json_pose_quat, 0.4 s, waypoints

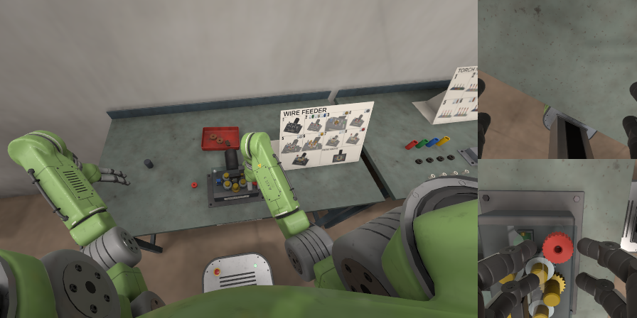R 417 -106 127, 0 0 -100, -100 -3 0, 36, tips 18 -26 147, 18 26 147, -18 25 146, -18 -26 147. L 419 423 211, 0 0 -100, 49 -87 0, 126, tips 18 74 147, 18 -74 147, -18 -74 147, -18 74 147. Base. Head -8 58. Camera 101 -8 830, 52 -8 -85, -14 -99 0
{"right": {"position": [0.417, -0.106, 0.127], "rotation": [0.002, 0.718, -0.696, 0.001], "gripper": 0.036, "thumb": [0.018, -0.026, 0.147], "index": [0.018, 0.026, 0.147], "middle": [-0.018, 0.025, 0.146], "ring": [-0.018, -0.026, 0.147]}, "left": {"position": [0.419, 0.423, 0.211], "rotation": [0.000, 0.968, 0.252, 0.000], "gripper": 0.126, "thumb": [0.018, 0.074, 0.147], "index": [0.018, -0.074, 0.147], "middle": [-0.018, -0.074, 0.147], "ring": [-0.018, 0.074, 0.147]}, "base": [0.000, 0.000, 0.000], "head": [-0.141, 1.012]}

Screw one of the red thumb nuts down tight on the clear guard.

{"right": {"position": [0.407, -0.110, 0.127], "rotation": [0.003, 0.891, -0.455, 0.001]}, "head": [-0.143, 1.009]}
